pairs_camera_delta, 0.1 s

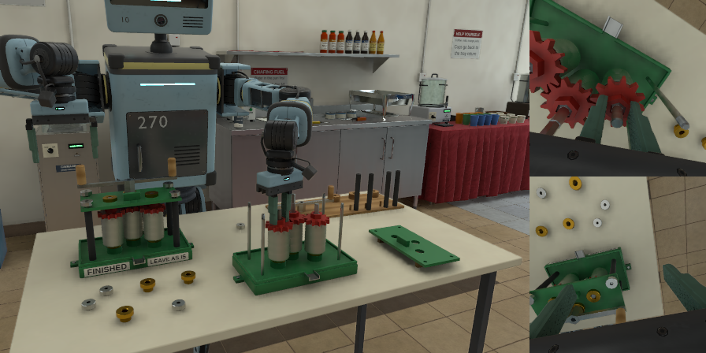R -448 -49 952, -1 96 27, -92 10 -38, 110. L 36 103 1051, -1 96 27, -79 16 -60, 27. Base. Camera 540, 1 -96 -27

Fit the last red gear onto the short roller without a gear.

R: position x=+0 y=+0 z=+0 | L: position x=+0 y=+1 z=+0 rotation rx=+0.0 ry=+0.0 rz=-0.1 grip=+12 | base forward=+0 left=+0 turn_left=+0.0
